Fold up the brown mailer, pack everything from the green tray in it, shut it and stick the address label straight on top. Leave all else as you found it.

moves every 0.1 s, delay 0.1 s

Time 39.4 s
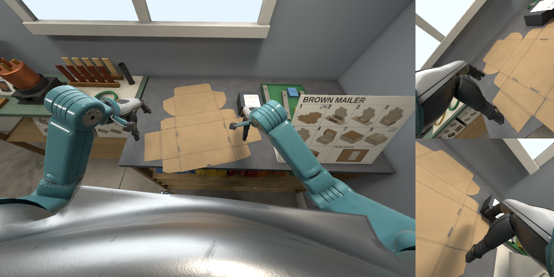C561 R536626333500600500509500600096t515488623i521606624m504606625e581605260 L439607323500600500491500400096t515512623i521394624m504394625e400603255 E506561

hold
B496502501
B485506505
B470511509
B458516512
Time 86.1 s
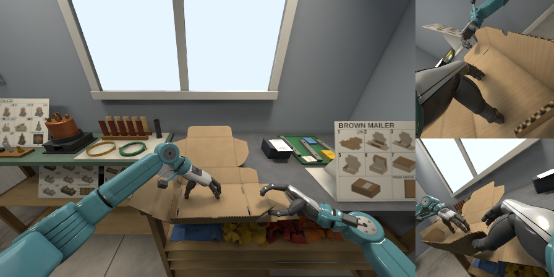C529 R545604332405530496491482598051t515513624i521579625m504579625e604608241 L492615343503600502400504497096t515512622i521394624m504393626e421582293 E500529

R468499519501496484500 Lt501496501
R466504512501497479500
R465508505501497478500t500502500
R466511497501497477500
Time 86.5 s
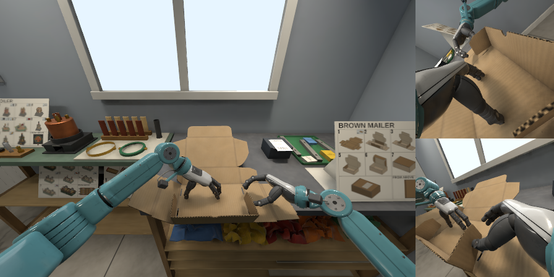C529 R531605336417555491480485597050t515514624i521579625m504579625e605603254 L493615343503600502400503498096t515513622i521394624m504394625e421582293 E500529

R468513491501496478500
R475515486501496481500
R481515483500496486500 Lt501494501
R489510488500497493500 Lm497498501
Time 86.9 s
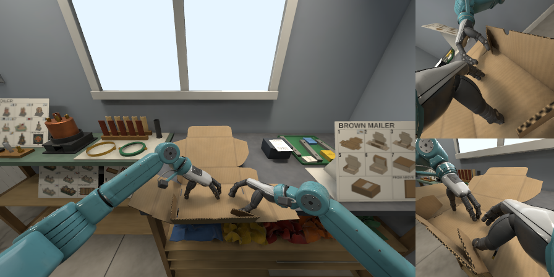C529 R521612330435575488471491595049t515516624i521579625m504579625e603601260 L493615343503600502400503498096t515513622i521394624m504393625e421582293 E500529

Rt501499500
Rt501497500 Lt501495501
Rt501496500 Lm497499501
Rt501495500
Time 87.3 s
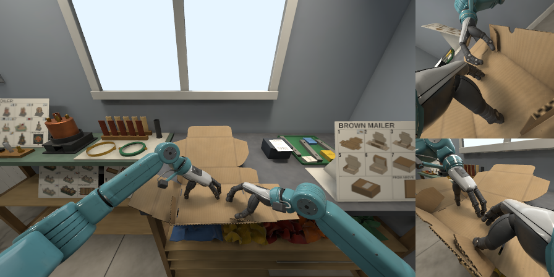C529 R520612329437576487470491595047t515518624i521579625m504579625e603601260 L492615343503600502400503498096t515512622i521394624m504393625e421582293 E500529

Lm497499501
Rt500494500
hold
Rt500493501 Lm497500501
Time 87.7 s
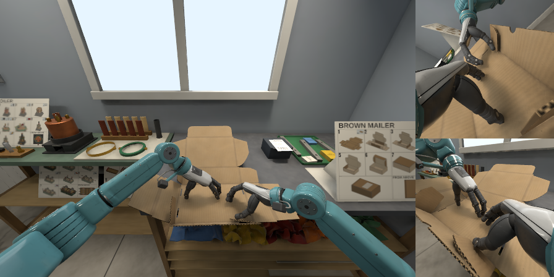C529 R520612329437576487470491595048t515517624i521579625m504579625e603601260 L493615343503600501400503498096t515512622i521394624m504393625e421582293 E500529

R503500504499501502500
R510494512499503506500t500493501 Lt500495501
R519489518500504513500t500494500
R529487518500505520500
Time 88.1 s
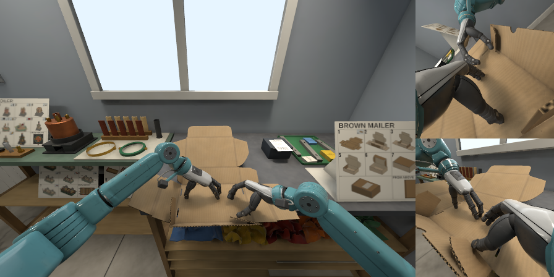C529 R524609333430570489474489596053t515511625i521579625m504579625e604601259 L493615343503600501400503498096t515512622i521394624m504393625e421582293 E500529

R537488515498505524500
R543491510497505525500t500503500 Lt501495501m498500501
R545495505496505523500t500504500 L500515500
R543497504493504518500t500504500
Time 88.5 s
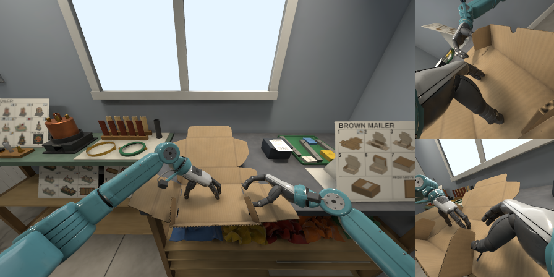C529 R540604337410542493486485598053t515512625i521579625m504579625e607603249 L493615343503600501400503498096t515512622i521394624m504393625e421582293 E500529

R534498504492502513500
R519499504494500507500
Rt500501500
Lm498501500
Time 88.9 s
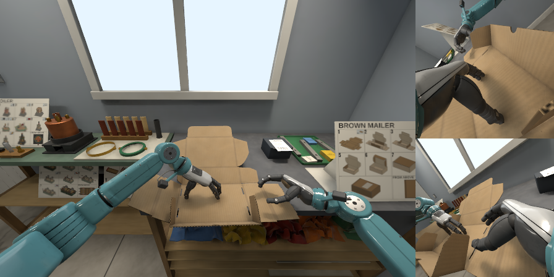C529 R549602338405530491488491599051t515514624i521579625m504579625e608603248 L493615343503600501400503498096t515512622i521394624m504393625e421582293 E500529

R500502501
Lm498501501
hold
R500502502
R500503503
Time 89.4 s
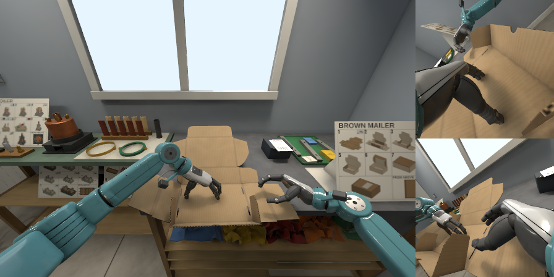C529 R549602338405531491488492599050t515514624i521579625m504579625e608603248 L493615343503600501400503498096t515513622i521394624m504393625e421582293 E500529

hold
hold
R500502501
Lm498501502
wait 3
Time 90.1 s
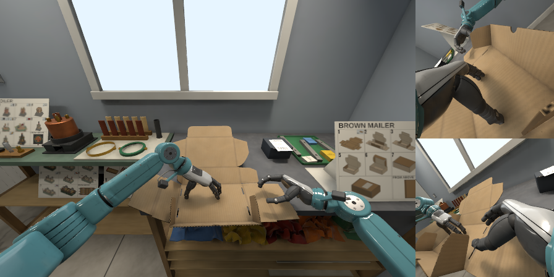C529 R548603338405531491488492599050t515514624i521579625m504579625e607603248 L493615343503600502400503498096t515513622i521394624m504393625e421582293 E500529

hold
Lm499501502
hold
hold
hold
Lm498501501
hold
hold
hold
Lm498501501
hold
hold
hold
Lm498501501
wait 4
R509501516494505501500
R519500532487510501500
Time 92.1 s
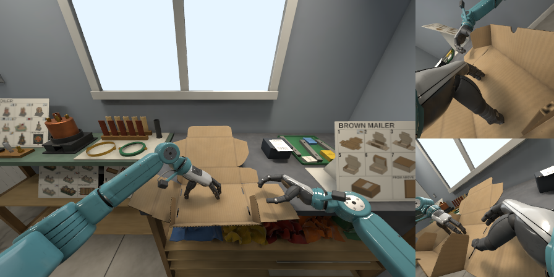C529 R549603338405530492489492599050t515514624i521579625m504579625e608603249 L493615343503600502400503498096t515513622i521394624m504393625e421582293 E500529

R525500543482514502500 Lm498502501
R524501547481515503500
R515504549483514504500
R505507549487513504500
